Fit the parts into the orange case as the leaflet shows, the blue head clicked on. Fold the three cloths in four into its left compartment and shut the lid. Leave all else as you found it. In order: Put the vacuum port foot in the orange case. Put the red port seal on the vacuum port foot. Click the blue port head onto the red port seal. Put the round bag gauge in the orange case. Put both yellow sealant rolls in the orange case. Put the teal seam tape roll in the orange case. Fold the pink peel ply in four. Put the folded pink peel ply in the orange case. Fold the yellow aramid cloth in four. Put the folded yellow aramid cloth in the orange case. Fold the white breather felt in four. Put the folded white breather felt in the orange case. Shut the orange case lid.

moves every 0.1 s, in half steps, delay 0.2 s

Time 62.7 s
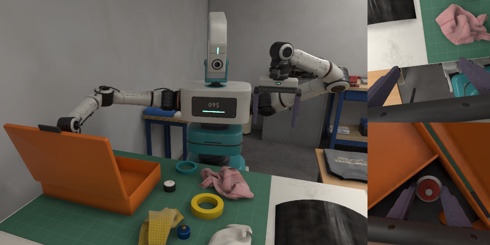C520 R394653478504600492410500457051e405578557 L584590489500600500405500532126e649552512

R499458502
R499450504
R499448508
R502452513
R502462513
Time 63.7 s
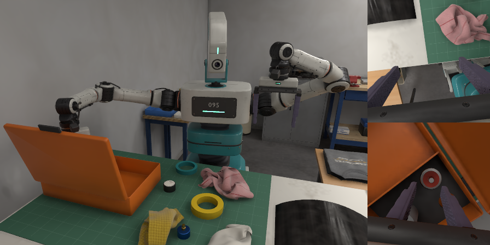C520 R394636481504600492410500457051e405574561 L584590489500600500405500532126e649552512

R504498501
R518488502500498500500
R539476503498494499500
R562466505496492499500
R575460503497492497500e502482513
R580464496497492497500
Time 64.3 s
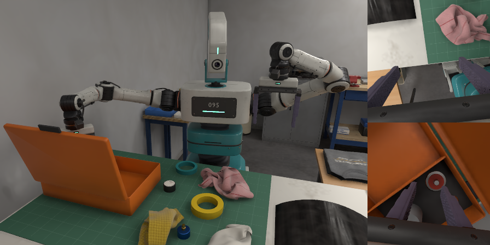C520 R400632482504599491411500454051e404573562 L584590489500600500405500532126e649552512

R582476491497492497503
R583488482497492497500
R582494478497492497500
R583496474497492497500
R586498473497492497500
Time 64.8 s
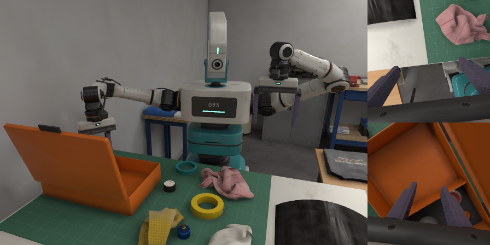C520 R423625479507599488415499448053e405569562 L584590489500600500405500532126e649552512

R587498471497492497500e520478460
R587498469497494497504
R586498467497494497500
R585500464497492497500
R584500462497492497500
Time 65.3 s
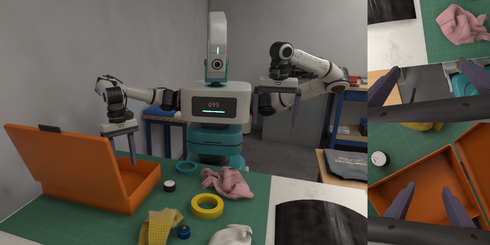C520 R447624471510598486418500442058e410564551 L584590489500600500405500532126e649552512

R582498461497494497500e539482450
R579500458497492497500
R574500452497490497500
R572502445497488497500
R569504435496488499500
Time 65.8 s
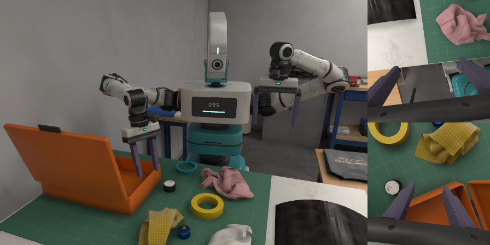C520 R469624460513598485423500436058e421560537 L584590489500600500405500532126e649552512

R563506431496488499500
R559506428497488497500
R552510429497488497500
R547514432496490499500
R538526433496494499500
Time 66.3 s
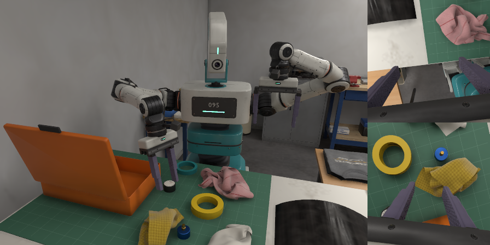C520 R487626442517597485431501428058e437562519 L584590489500600500405500532126e649552512

R529538436
R518540449
R510532465
R502518482
hold
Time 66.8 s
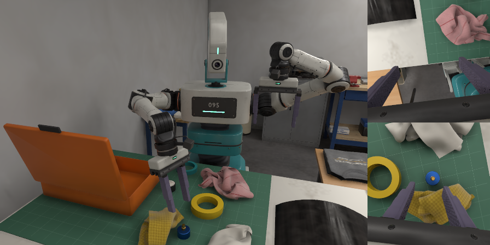C520 R496634426519597485434501425058e456571507 L584590489500600500405500532126e649552512

R499500497
hold
hold
R504508495
R508520490500500500496
R512532485
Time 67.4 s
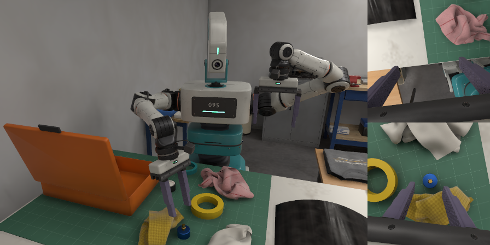C520 R496636424518597484434500425058e459573506 L584590489500600500405500532126e649552512

R512538483499500502493
R508542488
R505542493
R499544496
R498542499
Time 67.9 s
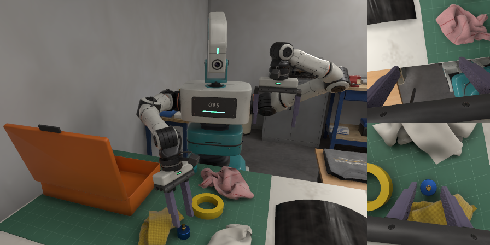C520 R499644421518597484434500425051e465579504 L584590489500600500405500532126e649552512

R497534501
R497524501
hold
R500504500
hold
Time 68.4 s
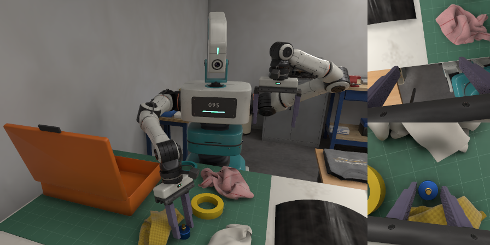C520 R498654421518597484434500425051e464583503 L584590489500600500405500532126e649552512

hold
R500500500500500500460
R500500500500500500460
R500500500500500500460
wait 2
R500500500500500500490
R500500500500500500490
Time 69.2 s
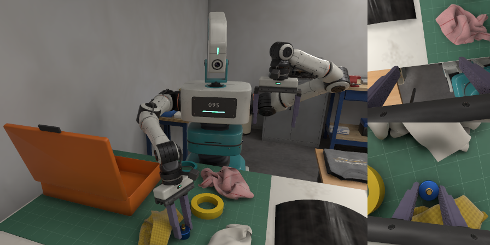C520 R498655421518597484434500425041e464584503 L584590489500600500405500532126e649552512

R500500500500500500490
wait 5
R503478499
R503452499
R502428505500502500500
R500414513
R494410534500502500500e464432519
R490416554500504500500e441428530
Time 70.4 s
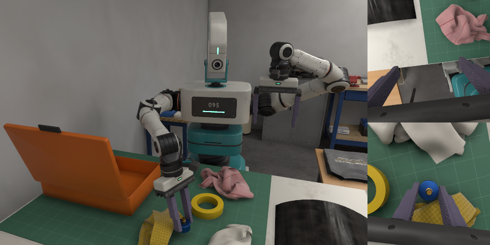C520 R499646421517597484433499425041e464579504 L584590489500600500405500532126e649552512

R483438562503506499500
R476462563503506499500
R462478565503506499500
R451486567503508499500
R441490572502510501500
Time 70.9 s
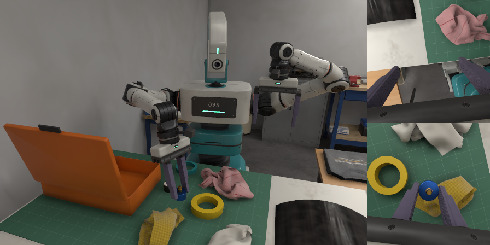C520 R495627434517597482430499428041e449563512 L584590489500600500405500532126e649552512

R431492575502508501500
R425494573503508499500
R421496568503508499500
R419498561502508501500e441500570
R418500552502510501500
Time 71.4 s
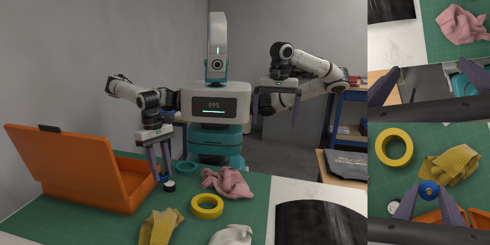C520 R479623454516597481425499434041e427560529 L584590489500600500405500532126e649552512

R416502545502510501500
R414502540502508501500
R413502537502508501500
R412502535502508501500
R410502532500508500500
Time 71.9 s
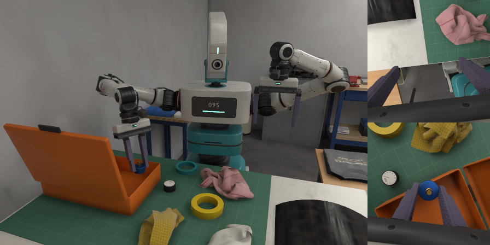C520 R456623468514597480420500441041e412563548 L584590489500600500405500532126e649552512

R408504531499508502500e477520553
R409504529501510503500
R412502526502510501500
R413504524500508500500
R414506523500508500500
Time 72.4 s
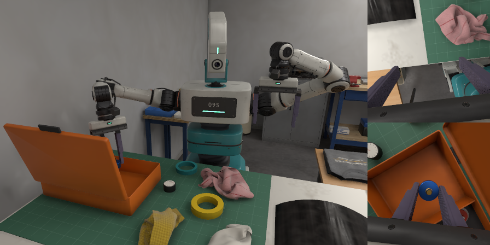C520 R431624477512597479415500448041e405570563 L584590489500600500405500532126e649552512

R412512520501508503500
R414520516501506503500
R416532511500506500500
R417538507500506500500
R435534505499504502500e499502502
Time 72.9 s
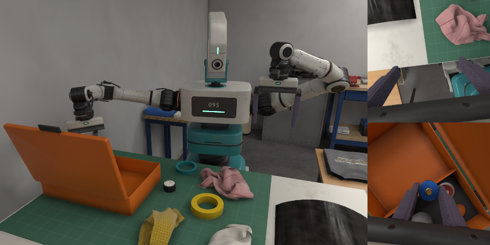C520 R407627483511597479411500454041e402576571 L584590489500600500405500532126e649552512

R456524499499504502500
R479510499
hold
R500498500
R500498500
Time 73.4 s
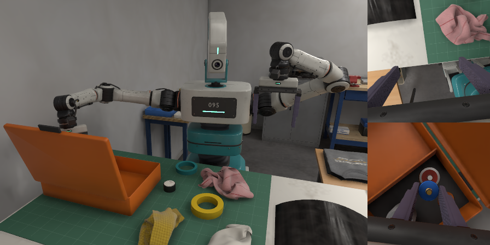C520 R392635484511597479410500457041e402577571 L584590489500600500405500532126e649552512

R501500498
R503506491
R508512484
R510520478
R508526477
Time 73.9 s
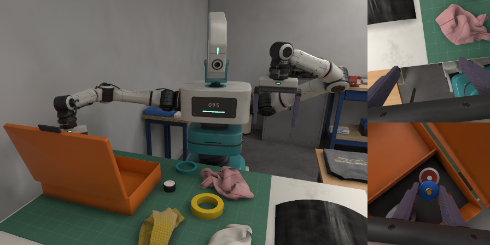C520 R392635483510597479410500457041e402577570 L584590489500600500405500532126e649552512

R506530483
R504532489
R502528494497500501500
R501520498
R500510500
